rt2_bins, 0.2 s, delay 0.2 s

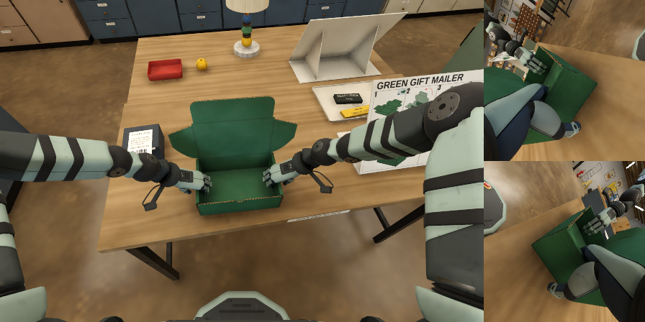R 493 -113 29, 19 1 -98, -12 99 -1, 32, tips 13 16 104, 18 61 105, 4 60 105, -10 63 102. L 466 139 30, 18 2 -98, -9 100 0, 34, tips 12 -16 104, 18 -64 106, 4 -61 105, -10 -64 102. Base. Head 0 54. Camera 130 1 662, 58 0 -81, 0 -100 0

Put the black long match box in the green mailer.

0 128 128 128 128 128 128 145 128 128 128 128 128 128 128 129 129 128 128 128 128 128 128 128 128 128 146 128 128 128 128 128 128 128 128 128 128 128 128 128 128 128 128 128
